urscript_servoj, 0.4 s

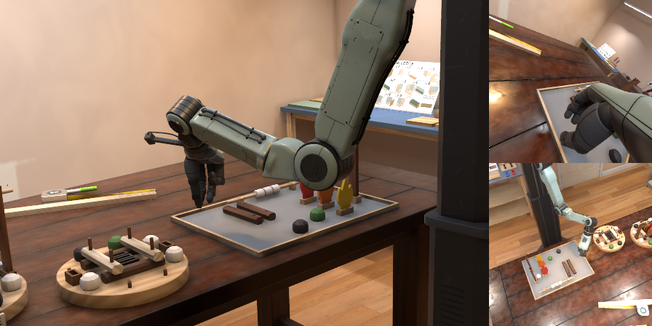R joints -15 15 95 -35 -98 67, 616 27 1011, 0 2 -100, 49 -87 -2, 26, tips 20 34 148, 31 80 150, 8 79 149, -13 48 79. Torso joints 831. Base. Camera -618 1059 1504, 70 -67 -25, -70 -71 -5
servoj([-0.2574, 0.2617, 1.6530, -0.6122, -1.7018, 1.1704])
rq_move(196)
set_thumb([0.020, 0.034, 0.148])
set_index([0.031, 0.080, 0.150])
set_middle([0.008, 0.079, 0.149])
set_ring([-0.013, 0.048, 0.079])
set_torso([0.831])
set_base([0.000, 0.000, 0.0000])

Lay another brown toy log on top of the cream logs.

servoj([-0.0930, 0.3307, 1.5302, -0.6416, -1.7159, 1.2843])
rq_move(186)
set_thumb([0.020, 0.031, 0.149])
set_index([0.031, 0.082, 0.150])
set_middle([0.008, 0.081, 0.150])
set_ring([-0.014, 0.049, 0.080])
